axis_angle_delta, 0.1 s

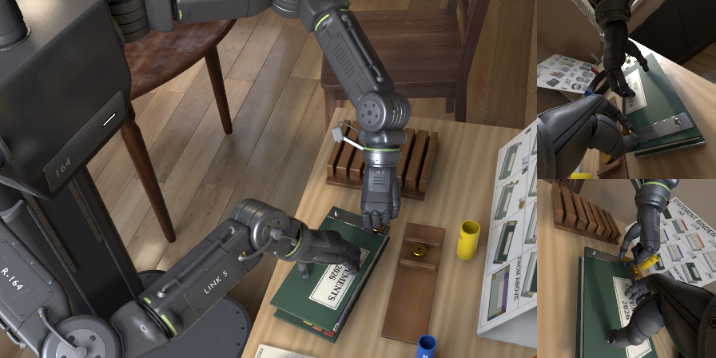R 493 63 52, 0 0 -100, 71 71 0, 62, tips 14 6 104, 17 78 105, 2 82 105, -11 78 102, -23 79 90. L 532 176 56, 0 0 -100, -30 95 0, 2, tips 15 -29 103, 15 -49 104, 6 -38 53, -9 -36 47, -18 -35 42. Base. Camera 778 -466 915, -39 57 -72, 88 46 -12

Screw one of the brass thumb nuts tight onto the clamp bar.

right position: -0.1 -0.2 -1.5; rotation: -0.16 0.72 -0.67 0.1; gripper: 6.4; thumb: -0.1 -0.4 0.0; index: 0.0 0.0 0.0; middle: 0.1 -0.5 0.1; ring: 0.0 0.0 0.0; little: 0.0 0.0 0.0
left position: 0.7 0.3 0.0; rotation: 0.01 -0.04 -1.00 9.0; gripper: 0.0; thumb: 0.2 -2.8 -1.4; index: 0.4 2.7 -1.6; middle: 0.0 0.0 0.0; ring: 0.0 0.1 0.1; little: 0.0 0.0 0.0
base: 0.0 0.0 0.0
